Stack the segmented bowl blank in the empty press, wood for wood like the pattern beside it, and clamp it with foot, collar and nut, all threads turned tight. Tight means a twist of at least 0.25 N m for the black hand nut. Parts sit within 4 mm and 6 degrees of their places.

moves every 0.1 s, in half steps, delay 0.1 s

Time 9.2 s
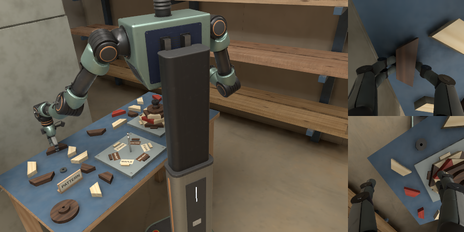C530 R518672623500600500411500455126t500425646i512574647m488574647e561639561 L324712550500600500559499419037t500527645i512473646m488473646e381625503

Lt500493498i500505499m500505499
L503490497t500491498i500506499m500506499
L503476497501502501500
L508460491501508501500t500491498i500507499m500507499
L521450479500516500500
L546454470500530500500t500492498
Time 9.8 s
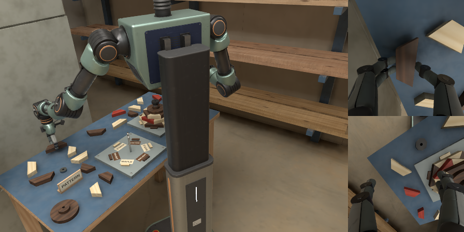C530 R518672623500600500411500455126t500425646i512574647m488574647e561639561 L325706549500600500555500417036t500526645i512473647m488473647e381626494

L576464462500544500500
L599476460501554499500
L611484462500564497500
L614492465499570499500
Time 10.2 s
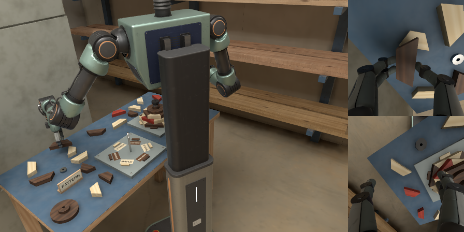C530 R518672623500600500411500455126t500425646i512574647m488574647e561639561 L346699540500600500516500401036t500526645i512473647m488473647e386626473

L611498468500572500500
L611502471500574500500
L612504472500576500500
L611504474500574500500
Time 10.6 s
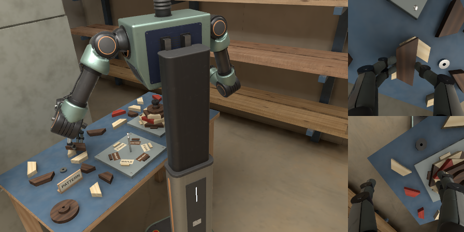C530 R518672623500600500411500455126t500425646i512574647m488574647e561639562 L367700534499600500467500405036t500526645i512473647m488473647e397626459

L616506471499574499500
L616504471499570499500
L615502472500564500500
L605502476500554500500
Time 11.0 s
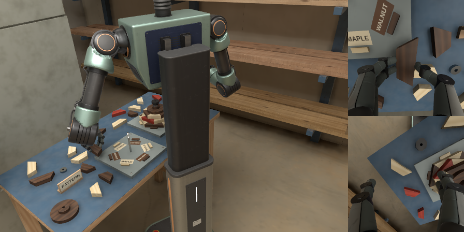C530 R518672623500600500411500455126t500425646i512574647m488574647e561639562 L392701528499600500423500436036t500526645i512473647m488473647e419630452

L589500480499540499500
L566498487499526499500
L543498491500514500500
L523500493501508499500
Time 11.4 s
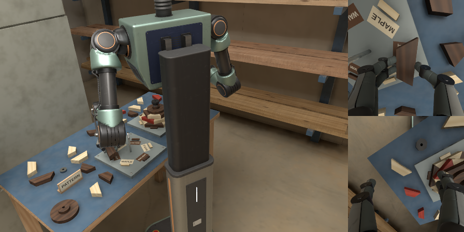C530 R518672623500600500411500455126t500425646i512574647m488574647e561639562 L409701524500600500409500459036t500526645i512473647m488473647e440630451

hold
hold
R500498497
L500498500
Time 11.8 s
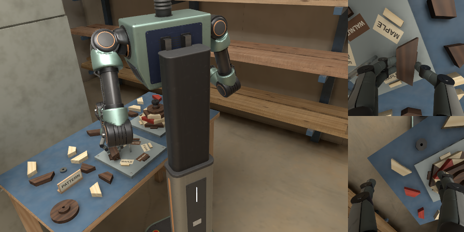C530 R518672623500600500411500455126t500425646i512574647m488574647e561639562 L411701523500600500408500461036t500526645i512473647m488473647e441630451

hold
hold
hold
hold
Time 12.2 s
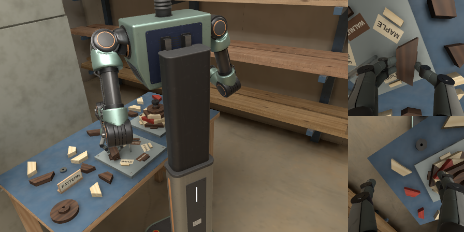C530 R518672623500600500411500455126t500425646i512574647m488574647e561639562 L411701524500600500408500461036t500526645i512473647m488473647e441630451

L499500499
hold
L500500497
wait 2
L499504499499500501500
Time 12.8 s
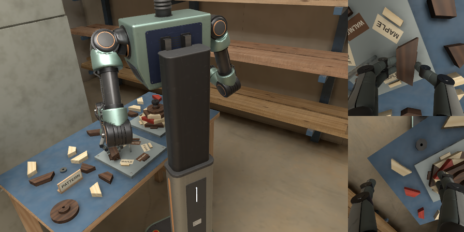C530 R518672623500600500411500455126t500425646i512574647m488574647e561639562 L411701523500600500408500461036t500526645i512473647m488473647e441630451

L496510498
L503512500
L510512502
L511510503
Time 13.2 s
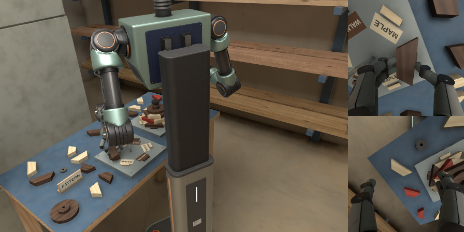C530 R518672623500600500411500455126t500425646i512574647m488574647e561639562 L412704524500600500408500461036t500526645i512473647m488473647e443631452

L507508502
L503510500
L500512497
L500510497
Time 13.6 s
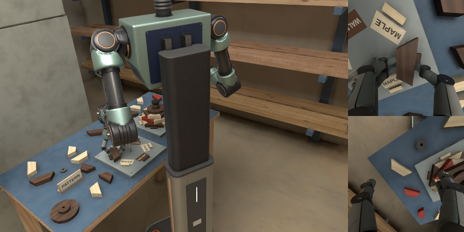C530 R518672623500600500411500455126t500425646i512574647m488574647e561639562 L412706524500600500408500461036t500526645i512473647m488473647e445631454

L499508499
hold
hold
hold
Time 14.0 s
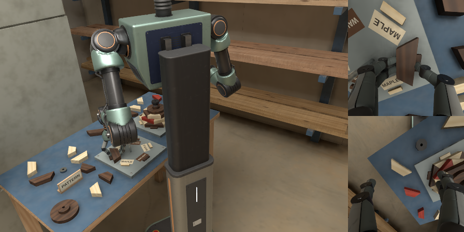C530 R518672623500600500411500455126t500425646i512574647m488574647e561639561 L412707524500600500408500461036t500526645i512473647m488473647e445631454

Lt500494499i500505499m500505499
Lt500498500i500502500m500502500
Lt500501500i500499500m500499500
L500500497t500502500i500498500m500498500
L499486499t500503500i500496500m500496500
L496470498t500504500i500496500m500496500
L473466497t500504500
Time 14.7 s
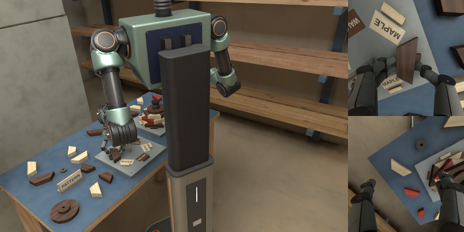C530 R518672623500600500411500455126t500425646i512574647m488574647e561639561 L412704524500600500408500461043t500530646i512470647m488470647e444631453

L445472493
L418480490t500502500
L401486489
L390492485
